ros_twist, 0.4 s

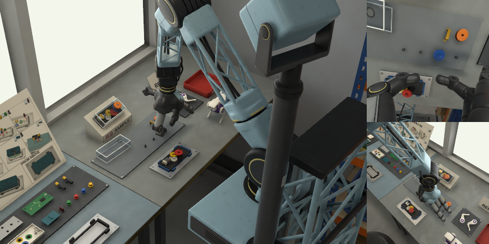R 613 -141 867, -1 1 -100, 21 -98 -1, 34, tips 0 -29 158, 30 124 157, 0 28 160, -30 124 157. Camera -540 1043 2237, 52 -57 -63, -73 -68 1

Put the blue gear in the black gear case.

twist: {linear: {x: 0.101, y: -0.041, z: -0.029}, angular: {x: 0.00, y: -0.02, z: -0.94}}
gripper: {position: 0.034}
thumb: {thumb_x: 0.000, thumb_y: 0.000, thumb_z: 0.000}
index: {index_x: 0.000, index_y: 0.000, index_z: 0.000}
middle: {middle_x: 0.000, middle_y: 0.000, middle_z: 0.000}
ring: {ring_x: 0.000, ring_y: 0.000, ring_z: 0.000}
